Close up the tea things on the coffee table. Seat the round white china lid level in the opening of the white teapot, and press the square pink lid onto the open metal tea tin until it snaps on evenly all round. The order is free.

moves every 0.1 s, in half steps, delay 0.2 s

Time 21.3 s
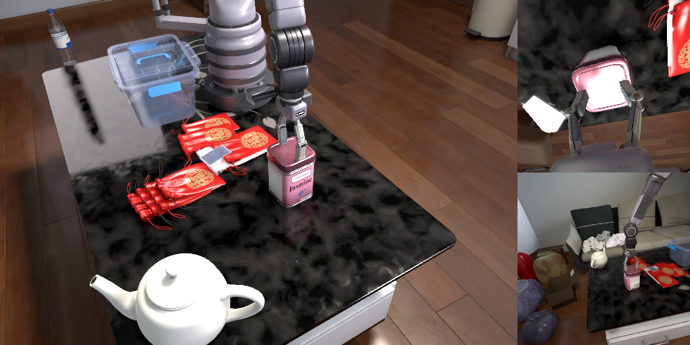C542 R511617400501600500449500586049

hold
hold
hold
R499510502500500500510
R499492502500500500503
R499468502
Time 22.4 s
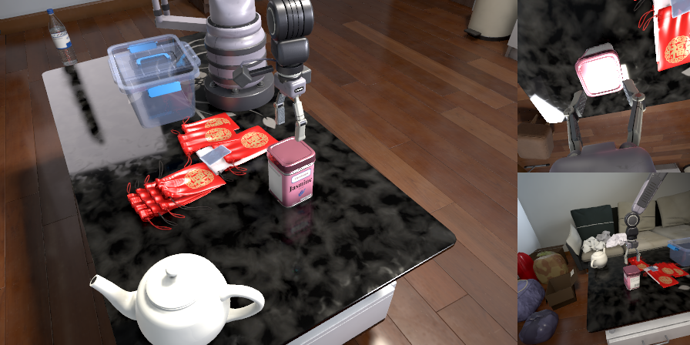C542 R510599404500600500449500586053

R495472518
hold
R500500500
R500500500
hold
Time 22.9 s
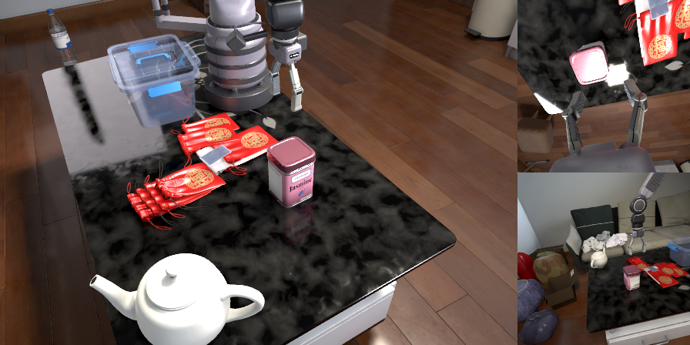C542 R509594407500600500449500586056

hold
hold
hold
hold
hold
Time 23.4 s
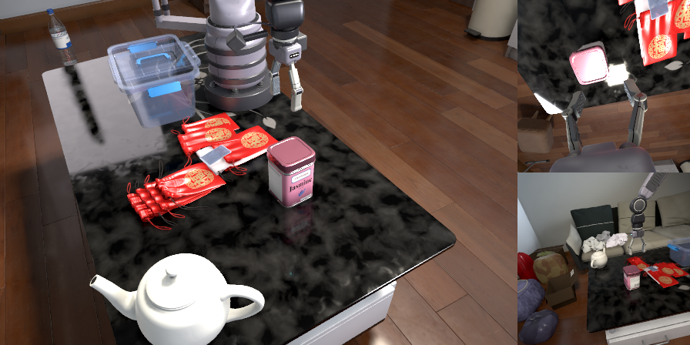C542 R509594407500600500449500586056

hold
hold
hold
hold
hold
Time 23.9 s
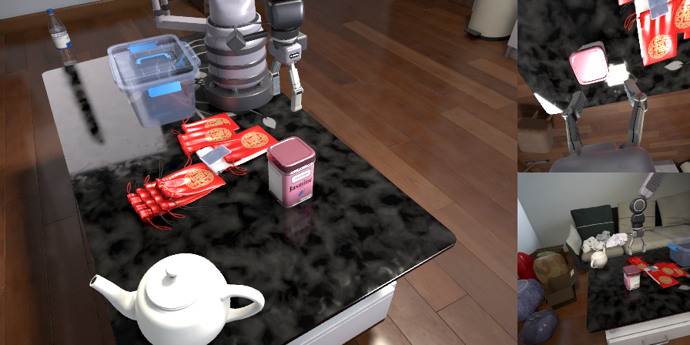C542 R509594407500600500449500586056

done
